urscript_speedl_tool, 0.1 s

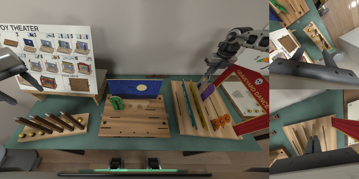R 418 390 412, 0 100 0, 100 0 -9, 3. L -330 245 175, 0 100 0, -71 0 -71, 60. Base. Head 0 52. Camera 531, 0 79 61, 100 0 0

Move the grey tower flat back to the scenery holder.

speedl(in_tool([0.000, 0.000, 0.016, 0.00, 0.00, 0.00]), a=5) # right
rq_move(254) # right
speedl(in_tool([0.000, 0.000, 0.000, 0.00, 0.00, 0.00]), a=5) # left
rq_move(117) # left
set_base([0.000, 0.000, 0.00])
set_head([0.00, 0.00])
